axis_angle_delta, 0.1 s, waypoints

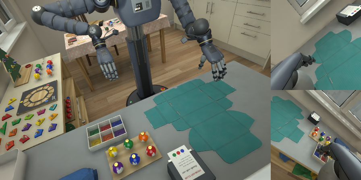R 368 -312 971, 0 0 -100, 100 0 0, 96, tips 15 -12 123, 21 106 124, 4 106 125, -13 107 122, -28 104 102. L 600 112 925, 0 0 -100, -100 0 0, 96, tips 15 12 123, 21 -106 124, 4 -106 125, -13 -107 122, -28 -104 102. Base. Camera 1078 -374 1410, -74 17 -65, 36 92 -17

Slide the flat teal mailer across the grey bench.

right position: 0.0 0.0 -1.3
left position: 0.0 0.0 -1.2
base: 0.0 0.0 0.0
